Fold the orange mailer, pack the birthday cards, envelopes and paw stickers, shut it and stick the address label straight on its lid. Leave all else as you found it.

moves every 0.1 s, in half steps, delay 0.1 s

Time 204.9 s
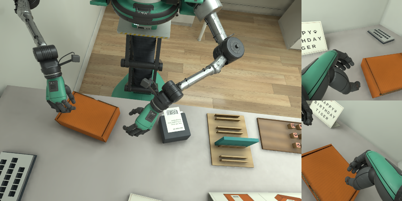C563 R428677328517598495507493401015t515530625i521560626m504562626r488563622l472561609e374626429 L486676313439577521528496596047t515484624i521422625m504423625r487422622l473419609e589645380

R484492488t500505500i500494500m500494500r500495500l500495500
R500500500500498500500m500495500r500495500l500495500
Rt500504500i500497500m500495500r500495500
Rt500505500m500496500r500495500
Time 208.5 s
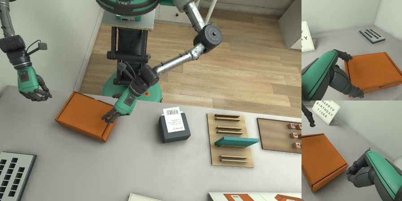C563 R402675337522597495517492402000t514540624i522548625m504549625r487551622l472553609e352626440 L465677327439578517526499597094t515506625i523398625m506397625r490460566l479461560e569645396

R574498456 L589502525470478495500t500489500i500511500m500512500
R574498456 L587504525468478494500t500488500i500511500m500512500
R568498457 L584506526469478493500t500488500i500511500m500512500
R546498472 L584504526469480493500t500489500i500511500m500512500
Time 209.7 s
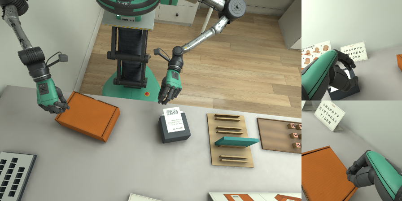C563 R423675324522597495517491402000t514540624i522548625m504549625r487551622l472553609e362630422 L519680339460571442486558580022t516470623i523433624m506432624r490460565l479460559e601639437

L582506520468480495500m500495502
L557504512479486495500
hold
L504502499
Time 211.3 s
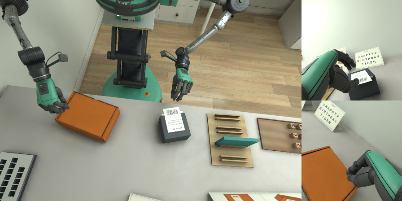C563 R423675324522597495517491402000t514540624i522548625m504549625r487551622l472553609e362630422 L535680343472558424479574564031t515476624i524430625m506430625r490460566l478461560e603632442

L505534515486502499500
L505532514486502499500
L504532509486502497500e492528498
L503530505484502496500
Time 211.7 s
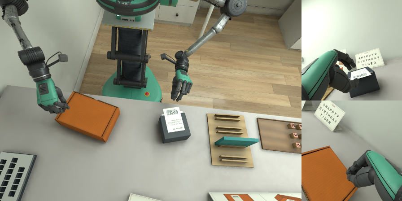C563 R423675324522597495517491402000t514540624i522548625m504549625r487551622l472553609e362630422 L536685345472553420480578559031t515476624i524430625m506430625r490460566l478461560e602637442

L499526498480500497500
L498524491478500497500
L494520480478500497500
L491516469480500497500
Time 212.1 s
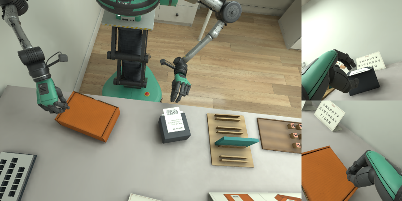C563 R423675324522597495517491402000t514540624i522548625m504549625r487551622l472553609e362630422 L536691345472542413483586547031t515476624i524430625m506430625r490460566l478461560e600646442

L486512456486500499500
L485508449490500498500
L490502465
hold
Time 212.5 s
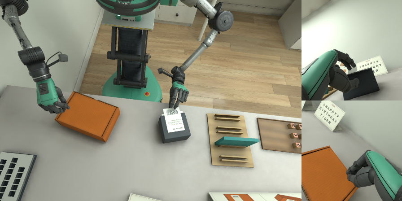C563 R423675324522598495517491402000t514540624i522548625m504549625r487551622l472553609e362630422 L533694337473532409484591537031t515476624i524430625m506430625r490460566l478461560e594656439

hold
hold
hold
hold
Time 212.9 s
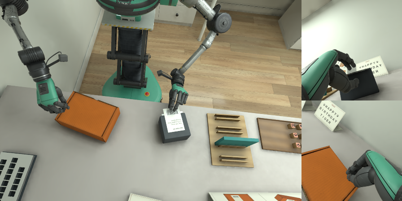C563 R423675324522597495517491402000t514540624i522548625m504549625r487551622l472553609e362630422 L533694335473532409485592537031t515476624i524430625m506430625r490460566l478461560e593657438

Lt500496500i500505500m500505500
L500500500
Li499505500m500505500
Lt500497501i499505500m500505500
Li500505500m500505500
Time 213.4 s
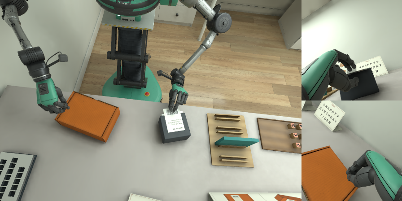C563 R423675324522597495517491402000t514540624i522548625m504549625r487551622l472553609e362630422 L533694335473532409485592537024t515473624i524434625m506434625r490460566l478461560e593657438

Lt500497500i500505500m500505500
Lt500495500i500505500m500505500
Lt500494500i500505500m500501500
Li500505500
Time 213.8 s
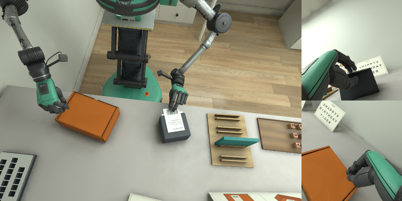C563 R423675324522597495517491402000t514540624i522548625m504549625r487551622l472553609e362630422 L533694335473532409485592537014t515469624i524441625m506440626r490460566l478461560e593657438

Lt500495500i500505500m500499499
Lt500495500i500505500
Lt500495500i500500499
Lt500494500
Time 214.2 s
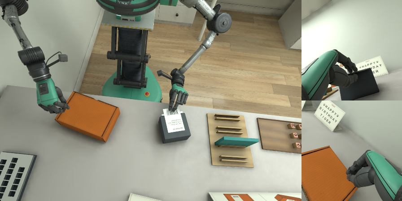C563 R423675324522597495517491402000t514540624i522548625m504549625r487551622l472553609e362630422 L533694335473532409484592537006t515463625i524445626m506439625r490460566l478461560e593657438

Lt500498499i499504499m500501500l500500499
Lt500495498i499507499m500503499r500500498l500499498
Lt501492496i498509498m500505498r500500497l501500497
Lt501490496i498509497m500505498r500500497l501499497
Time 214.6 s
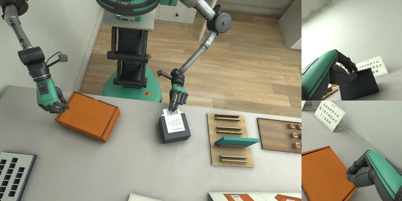C563 R423675324522597495517491402000t514540624i522548625m504549625r487551622l472553609e362630422 L533694335473532409484592537001t516458624i524446626m506440625r490460566l478461559e593657438

Lt501489496i498509497r500500497
Lm499504499r500500497l501499498
L500494502498500500500r500500497l500500498
L500480502496500499500r500500497l500500498
